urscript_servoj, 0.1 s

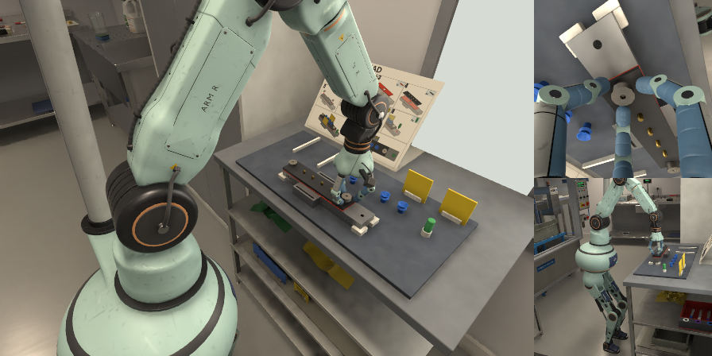R joints 7 23 113 2 36 -130, 433 -58 73, 0 0 -100, -51 86 0, 34, tips 0 -25 146, 22 12 147, -22 13 146. Torso joints 282. Base. Camera -92 -391 597, 48 62 -62, 78 -62 -2
servoj([0.1285, 0.4083, 1.9693, 0.0297, 0.6346, -2.2608])
rq_move(194)
set_thumb([0.000, -0.025, 0.146])
set_index([0.022, 0.012, 0.147])
set_middle([-0.022, 0.013, 0.146])
set_torso([0.282])
set_base([0.000, 0.000, 0.0000])

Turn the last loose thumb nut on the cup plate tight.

servoj([0.1286, 0.4085, 1.9690, 0.0294, 0.6352, -2.7318])
rq_move(203)
set_thumb([0.000, -0.020, 0.146])
set_index([0.018, 0.010, 0.147])
set_middle([-0.019, 0.011, 0.146])
